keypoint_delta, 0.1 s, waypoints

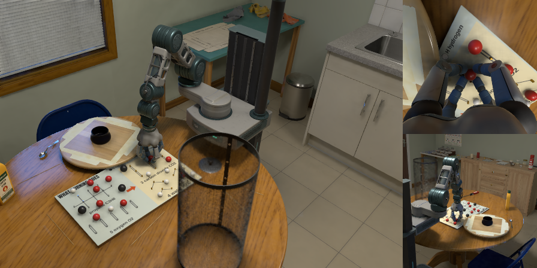R -177 1099 1263, 0 100 0, 57 0 -82, 24, tips 0 -21 157, 22 0 158, 0 23 158, -21 0 158. Base. Camera 1135, 3 60 80, 100 -5 0

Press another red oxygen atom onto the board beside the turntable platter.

R500494500510500486490500514t500520489i471500482m500470482r528500482 B500500501
